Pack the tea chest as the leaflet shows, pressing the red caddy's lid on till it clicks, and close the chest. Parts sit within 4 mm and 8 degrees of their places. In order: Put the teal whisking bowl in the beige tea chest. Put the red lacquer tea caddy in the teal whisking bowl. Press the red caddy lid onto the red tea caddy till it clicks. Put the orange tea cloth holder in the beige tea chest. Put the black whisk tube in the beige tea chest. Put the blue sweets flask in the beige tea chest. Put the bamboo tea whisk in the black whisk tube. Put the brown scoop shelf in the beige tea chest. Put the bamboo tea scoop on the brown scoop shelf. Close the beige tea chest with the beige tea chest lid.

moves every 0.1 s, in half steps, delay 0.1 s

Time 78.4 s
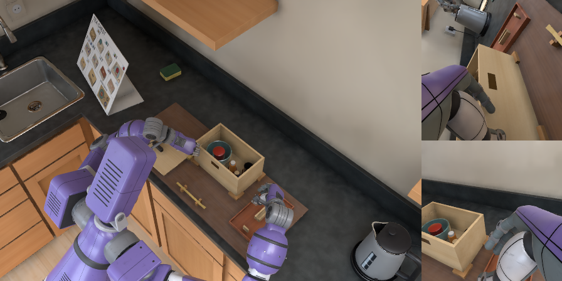C552 R545840453452581535559500581034t515522625i523571625m507572625r490540566e523838359 L483865520534583544415507553016t515475625i515432625m506457574r490460566e390869527

L458556511531514492500
L466544508525512494500
L476532507517508497500
L489518503510504499500
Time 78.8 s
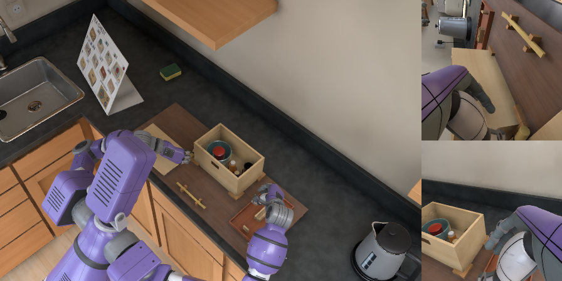C552 R545840453452581535559500581034t515522625i523571625m507572625r490540566e523838359 L474876523544569557421499562016t515475625i515432625m506457574r490460566e372874524

hold
hold
L500500503
L500502503
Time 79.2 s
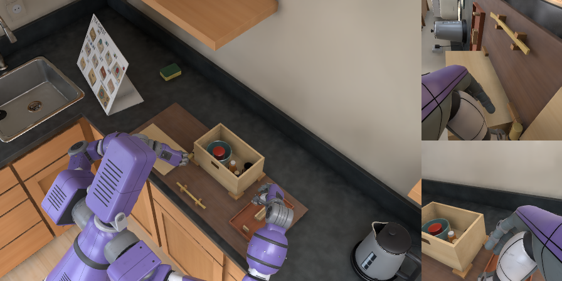C552 R545840453453581535559500581034t515522625i523571625m507572625r490540566e523838359 L473878523545566560423496563016t515475625i515432625m506457574r490460566e368874523

L506516509
L513530516
L515536521
L514534520
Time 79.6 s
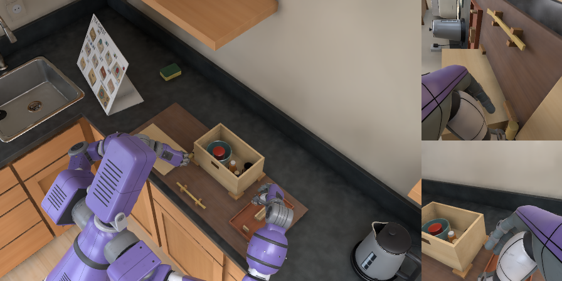C552 R545840453453581535559500581034t515522625i523571625m507572625r490540566e523838359 L474881525545566559423496563016t515475625i515432625m506457574r490460566e368875523

L514528517
L513520516
L511516514
L508516514
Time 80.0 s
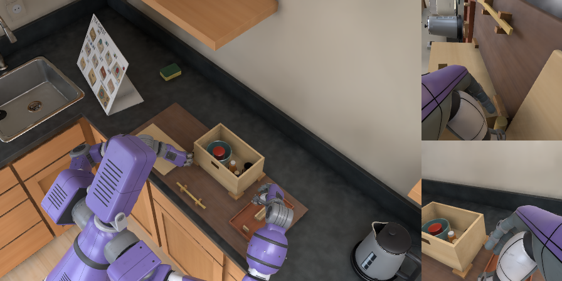C552 R545840453453581535559500581034t515522625i523571625m507572625r490540566e523838359 L477887529545567559423496563016t515475625i515432625m506457574r490460566e369878522

L506510509
hold
Li500499501
hold
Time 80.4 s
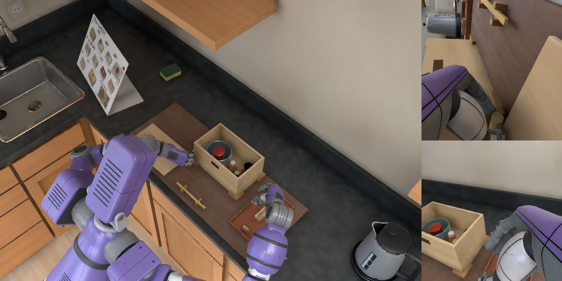C552 R545840453453581535559500581034t515522625i523571625m507572625r490540566e523838359 L479889531545566559423497563016t515475625i515432625m506457574r490460566e370878521

Li499499501
L500502500499500501500
Lt500496500i500503500
Lt500494500i501507500
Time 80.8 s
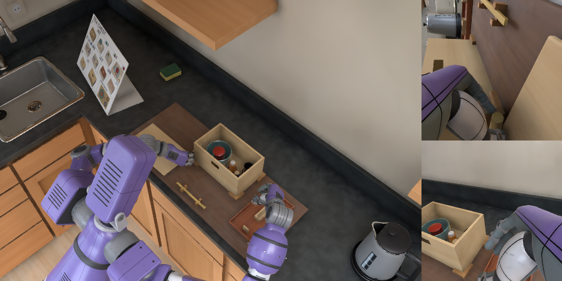C552 R545840453453581535559500581034t515522625i523571625m507572625r490540566e523838359 L479889531545567559423497563016t515475625i515432626m506457574r490460566e370878521

Lt500494500
Lt500494500i501508500
Lt500499499i500504499
Lt500495498i501508497r500500499
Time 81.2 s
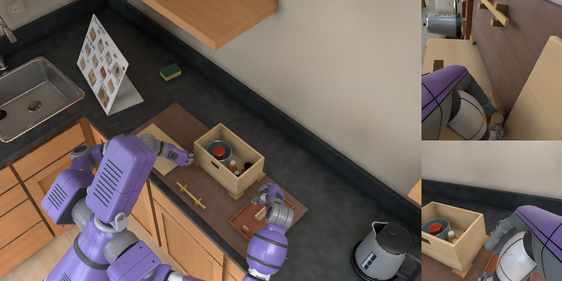C552 R545840453453581535559500581034t515522625i523571625m507572625r490540566e523838359 L479889531545567559423497563007t515469625i515437626m506457574r490460566e370878522

Lt501490497i502511496m500500497r500500497
L500488500t501486496i502514495
L497472500m500500497r500500497
L489458497t501488497i502511497m500500497r500500497
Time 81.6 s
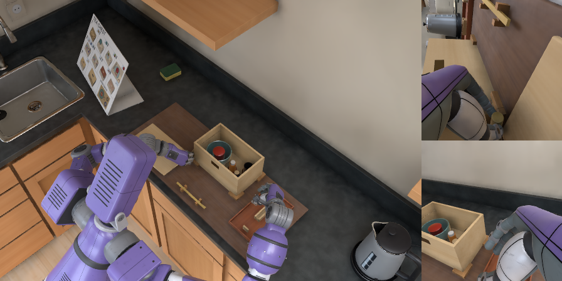C552 R545840453453581535559500581034t515522625i523571625m507572625r490540566e523838359 L479888531545567559423497563004t515467624i516440625m506456571r490460563e370878522

L482454496t501493498i501507498m500500497
L482456496t501494499i501506499m500500497r500500497
L486466497i501506498m500500497r500499498
L492482497m500500497
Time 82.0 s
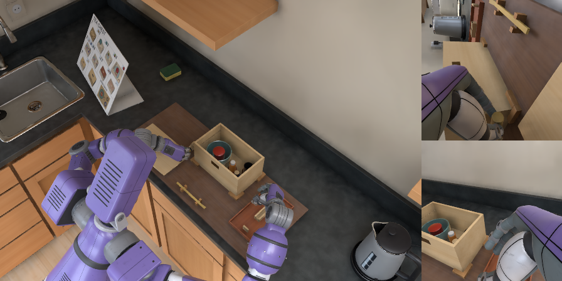C552 R545840453453581535559500581034t515522625i523571625m507572625r490540566e523838359 L475879530545567559423497563005t515467624i516440626m507456568r490460559e369874524

Lr500499499
hold
hold
L501494501493496501500
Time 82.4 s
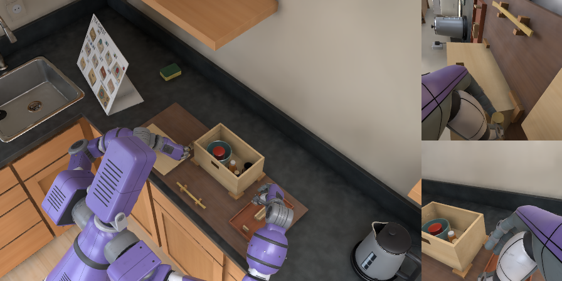C552 R545840453453581535559500581034t515522625i523571625m507572625r490540566e523838359 L474877530545567559423496563005t515468625i516440625m507456565r490459558e369873524

L500490503484492504500
L500486503479490507500
L500484503476490510500
L499484504473490510500
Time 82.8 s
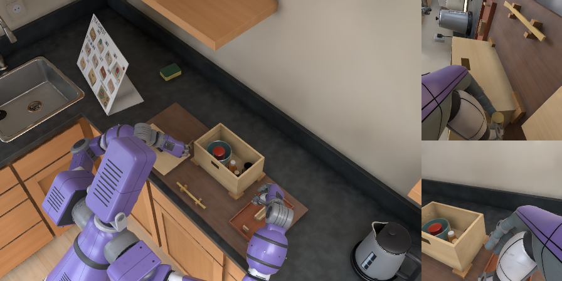C552 R545840453453581535559500581034t515522625i523571625m507572625r490540566e523838359 L474875530539575553419501559005t515468625i516440625m507456565r490459558e372872525

L499484504473488510500
L499484504475488508500
L499484504475488508500
L499484507473488510500
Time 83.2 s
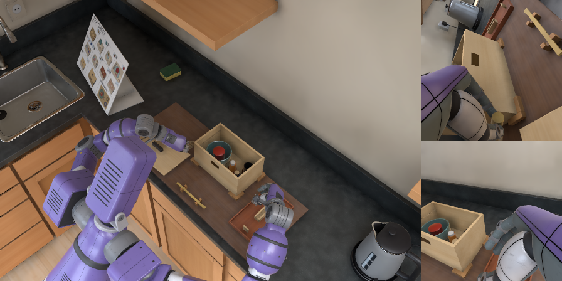C552 R545840453453581535559500581034t515522625i523571625m507572625r490540566e523838359 L473872531530587540414506551005t515468625i516440625m507456565r490459558e377869527

L500484506473488510500
L499484504475488508500
L499484504475488508500
L499484504473488510500
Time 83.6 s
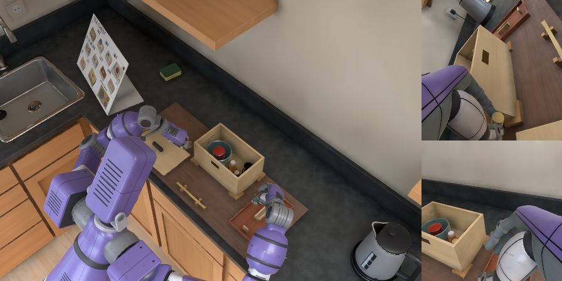C552 R545840453453581535559500581034t515522625i523571625m507572625r490540566e523838359 L473869531521595524410509542005t515468625i516440625m507456565r490459558e381867528

L499486507473488510500
L499486507475488508500
L500486506475488508500
L499486504473488510500
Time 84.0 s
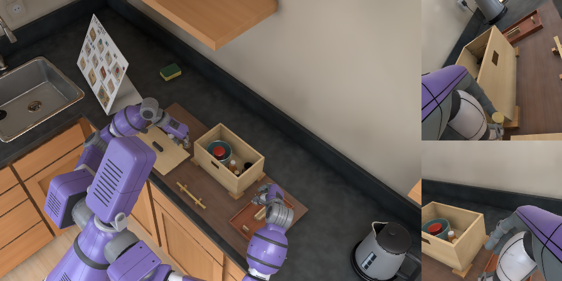C552 R545840453453581535559500581034t515522625i523571625m507572625r490540566e523838359 L472866532513599506406510531005t515468625i516440625m507456565r490459558e385864528

L497486506473488510500
L497486506475488508500
L499488507475488508500
L499488507474490511500
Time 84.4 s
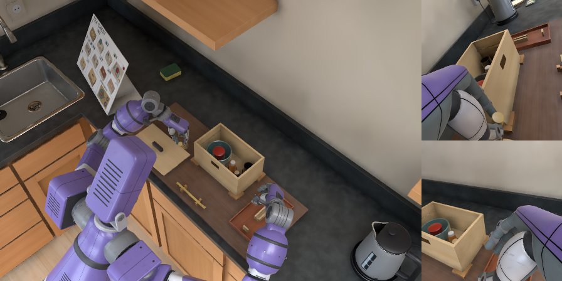C552 R545840453453581535559500581034t515522625i523571625m507572625r490540566e523838359 L472863532506599487403509521005t515468625i516440625m507456565r490459558e389862529

L497488506473490510500
L497488506475488508500
L497488506475488508500
L497486506475488508500
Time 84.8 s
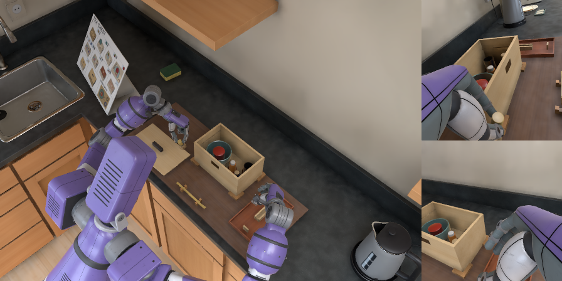C552 R545840453453581535559500581034t515522625i523571625m507572625r490540566e523838359 L471861533501595468401505511005t515468625i516440625m507456565r490459558e392860529

L497488506475488508500
L499490504480490508500
L500494503484494507500
L499496501492496503500
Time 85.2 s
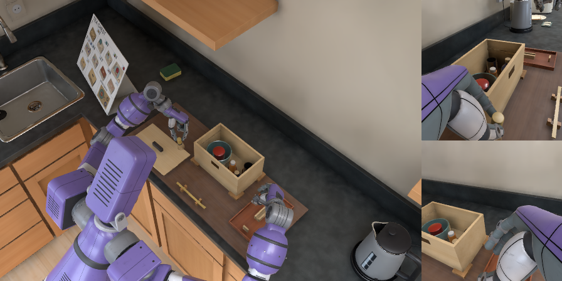C552 R545840453453581535559500581034t515522625i523571625m507572625r490540566e523838359 L470858533499588452400500503005t515468625i516440625m507456565r490459558e394858529

hold
L500500500500500500500
hold
L503498500500498500500
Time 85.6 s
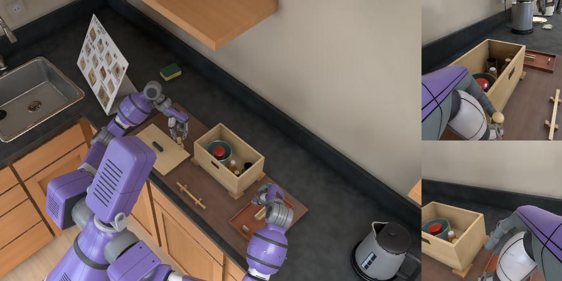C552 R545840453453581535559500581034t515522625i523571625m507572625r490540566e523838359 L470857533499586450400500502005t515468625i516440625m507456565r490459558e394858529

L507484499500492500500
L513466496499482499500e496484504
L520450492497472497500
L525440492496466499500
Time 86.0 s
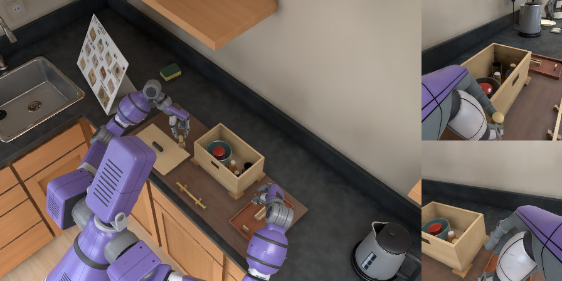C552 R545840453453581535559500581034t515522625i523571625m507572625r490540566e523838359 L472853533504586449400500492005t515468625i516440625m507456565r490459558e394857529

L533438490496464499500
L538446487496464499500
L550464482496462496500
L562482478496462496500
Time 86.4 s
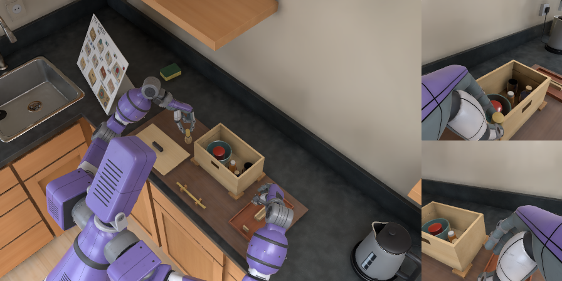C552 R545840453453581535559500581034t515522625i523571625m507572625r490540566e523838359 L480840530518584450406501466005t515468625i516440625m507456565r490459558e396851530

L571496478497462497500
L575500476496462499500
L574500475494462497500t501492497r500499500
L572500476496464496500t502490497i501507498m500499499r500499499
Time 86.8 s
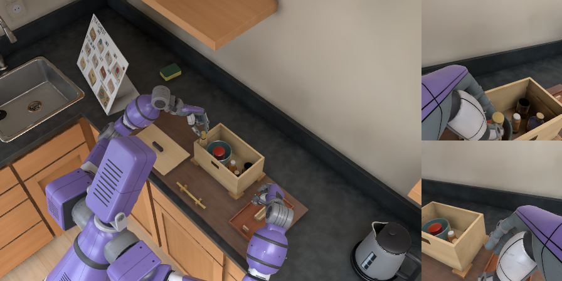C552 R545840453453581535559500581034t515522625i523571625m507572625r490540566e523838359 L496839525533582454419501441005t515468625i516440625m507456565r490459558e403851528

L574500475497462497500t501492498i501506499
L574500475496462499500t501492497i501508498
L574502475496462499500t500491497i501510497m500500499r500499499
L574502475497462497500t500493497i501509497e561480471
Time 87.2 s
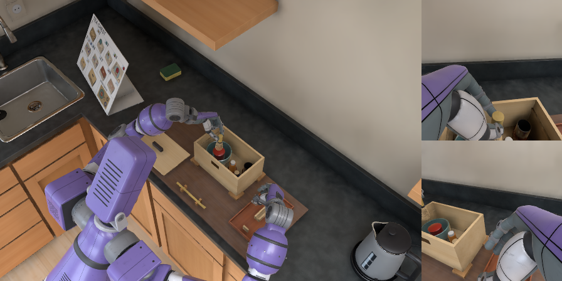C552 R545840453453581535559500581034t515522625i523571625m507572625r490540566e523838359 L513839521546581463438499421005t516466624i516439626m507455564r490458557e415849525

L574502475497462497500t501491497i502510497m500500499e560476466
L574500475497462497500t501489497i502511497m500500499r500500499
L574500475497462497500t501487496i502512496
L571500475497464497500t501486496i502514496
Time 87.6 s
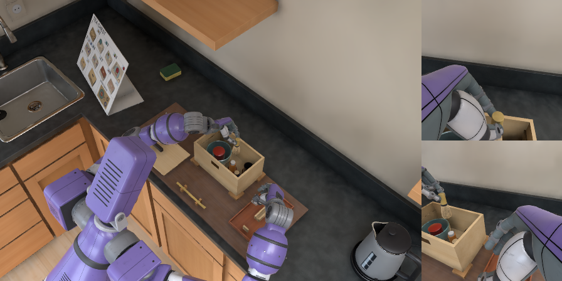C552 R545840453453581535559500581034t515522625i523571625m507572625r490540566e523838359 L529839516556579476462498407004t516467624i516440626m507455563r490457556e428844517

L554500480497472497500i502514495
L537500486499480499500
L520500494t501489497i502511496
L507500499500496500500t501493498i501507498
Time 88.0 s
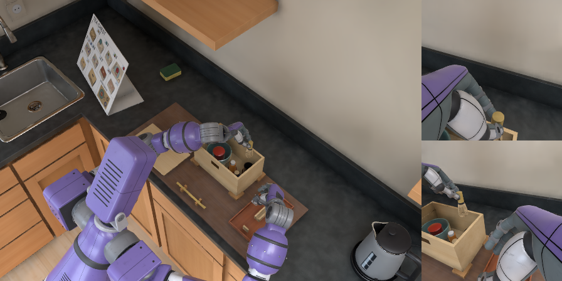C552 R545840453453581535559500581034t515522625i523571625m507572625r490540566e523838359 L540839512561578485480497402004t516466624i516440626m507455563r490457556e440839507

Lt500494498i500505498r500500501
Lm500500501
L500504500
L499528501506502497500m500500502r500501501
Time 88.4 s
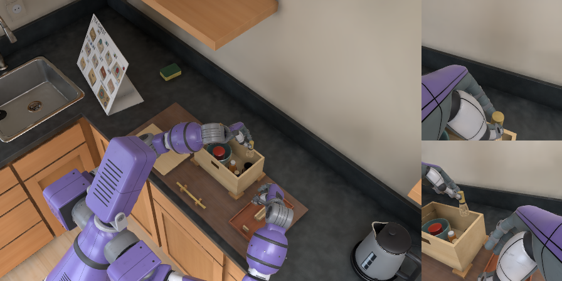C552 R545840453453581535559500581034t515522625i523571625m507572625r490540566e523838359 L540839513561578486481497402005t515467624i515439625m507455564r490457557e441839505

L499556501510502496500
L499580501
L500592500501500499500e482556513
L500594500e482552510
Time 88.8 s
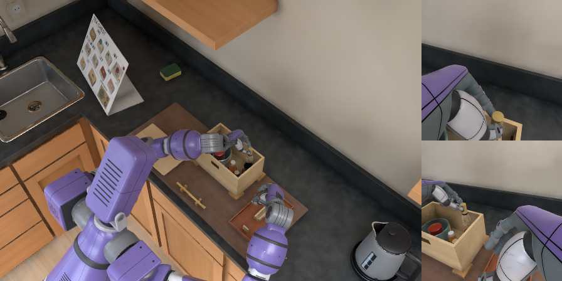C552 R545840453453581535559500581034t515522625i523571625m507572625r490540566e523838359 L540852513562577489480502402005t515466624i515439625m507455565r490458557e439847508

L499590499e483550506
L500566500
L500546500
L500532500
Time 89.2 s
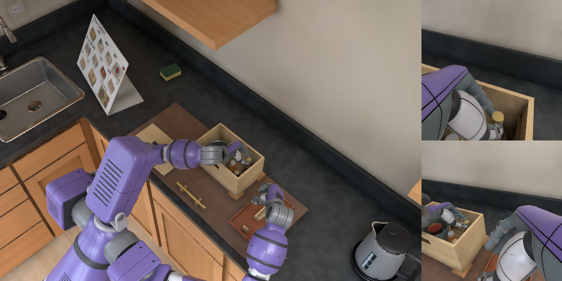C552 R545840453453581535559500581034t515522625i523571625m507572625r490540566e523838359 L540869513563577489480502402005t515466624i515439625m507455565r490458557e435857509

L500526500
L500516500
hold
hold
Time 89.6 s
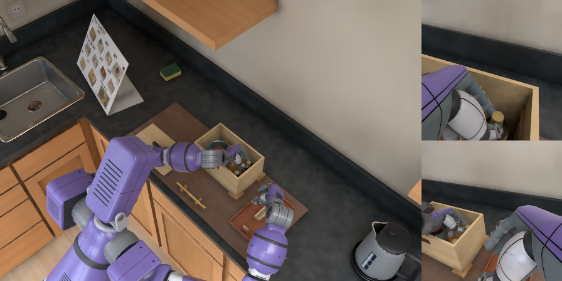C552 R545840453453581535559500581034t515522625i523571625m507572625r490540566e523838359 L540874513563577489480502402005t515466624i515439625m507455565r490458557e434861509

hold
R500506500499508499500t500495500i500505500m500505500 Lt500497499i500503499
R500512500497518500500 Lt499500500i500501500
R500518500497528500500 Lt500501500i500499500
R501522501494536500500 L497496500t500502500i500498500
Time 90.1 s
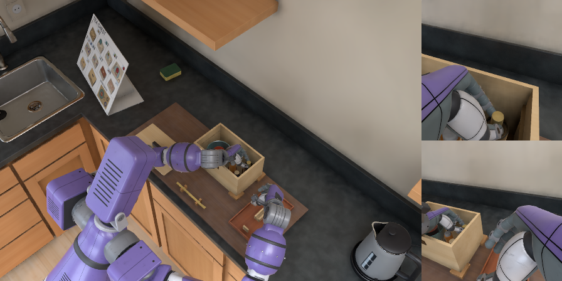C552 R545841453455581537564501577042t515519625i523575625m507576625r490540566e522838357 L540874513562577489480502402005t515467624i515438625m507455565r490458557e434861509

R500522503494538500500 L486476503t500502500i500498500
R500522503494538500500 L475452506t500503500i499497500
R500522503493538499500 L467424510501502501500t500504500i499496500m500501503r500501504e486464523
R500524503493538499500 L466406514501508501500i500497500m500501505r500501505e481454527
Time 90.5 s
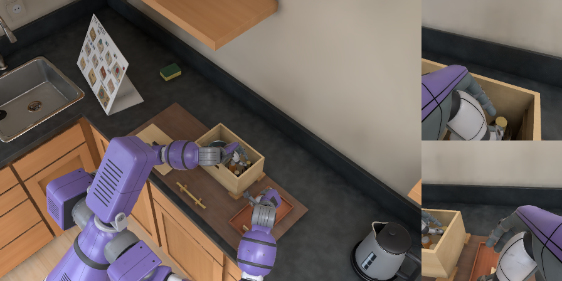C552 R546846454466583544583503556044t515517625i523576625m507577625r490540566e521838353 L537868513563577489480502402009t515470624i515436625m507455565r490458557e433859511

R500524503494538500500 L448412524500514500500m499499504r500501506e464460538
R499524504494538500500 L428426532499520501500t500501501m499499504r500501505e440474548
R499524504494540500500 L415434539500524503500m500500502e426480551
R499522504493538499500 L412442539500526503500t500501500m500500502
